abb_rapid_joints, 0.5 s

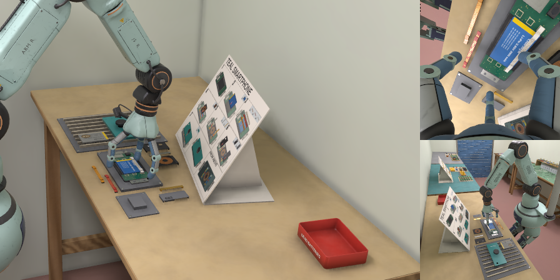R joints -8 22 116 0 45 8, 361 62 50, -20 0 -98, 98 0 -20, 111, tips 0 -63 147, 55 32 147, -55 32 147. Torso joints 240. Base. Camera -189 -1517 907, 40 82 -42, 91 -41 7
MoveAbsJ [-8.2,21.7,115.6,0.5,44.5,7.9], vmax, fine, tool0;
g_MoveTo 110.5;
Set_thumb [0.0,-63.0,146.8];
Set_index [54.7,31.8,146.7];
Set_middle [-55.0,31.7,146.5];
Set_torso [239.8];
Set_base [0.0,0.0,0.0];

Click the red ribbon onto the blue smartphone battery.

MoveAbsJ [-8.8,15.2,126.6,0.5,40.1,8.5], vmax, fine, tool0;
g_MoveTo 109.3;
Set_thumb [0.0,-63.5,146.8];
Set_index [53.7,30.8,146.7];
Set_middle [-54.0,31.7,146.5];
